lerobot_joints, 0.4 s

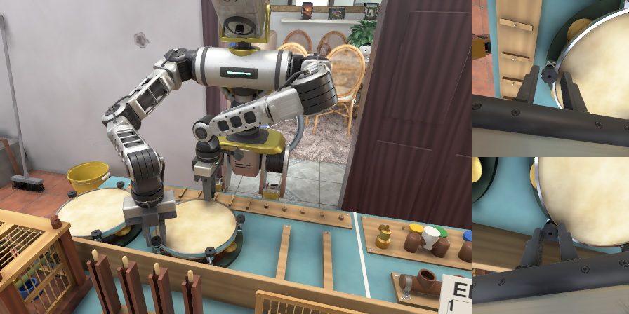R joints 66 17 -69 67 -116 93 16, 535 -101 879, 0 0 -100, -48 88 0, 22. L joints 96 4 -115 105 -91 65 9, 323 -34 880, 0 0 -100, 100 -1 0, 33. Torso joints 436. Base. Camera 998 214 1398, -85 -21 -48, -25 97 0
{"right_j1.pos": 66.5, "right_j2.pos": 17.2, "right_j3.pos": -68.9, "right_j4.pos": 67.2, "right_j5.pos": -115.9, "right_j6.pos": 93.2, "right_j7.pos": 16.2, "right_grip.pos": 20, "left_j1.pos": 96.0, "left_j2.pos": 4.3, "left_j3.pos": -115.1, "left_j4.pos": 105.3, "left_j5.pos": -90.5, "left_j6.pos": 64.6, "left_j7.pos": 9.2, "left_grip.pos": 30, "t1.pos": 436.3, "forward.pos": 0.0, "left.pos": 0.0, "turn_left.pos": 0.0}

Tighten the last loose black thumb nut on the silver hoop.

{"right_j1.pos": 63.6, "right_j2.pos": 15.9, "right_j3.pos": -62.5, "right_j4.pos": 67.6, "right_j5.pos": -121.0, "right_j6.pos": 96.8, "right_j7.pos": 68.0, "right_grip.pos": 0, "left_j1.pos": 96.5, "left_j2.pos": 4.6, "left_j3.pos": -114.7, "left_j4.pos": 105.7, "left_j5.pos": -90.0, "left_j6.pos": 64.9, "left_j7.pos": 62.9, "left_grip.pos": 30, "t1.pos": 430.9, "forward.pos": -0.1, "left.pos": 0.0, "turn_left.pos": 0.0}
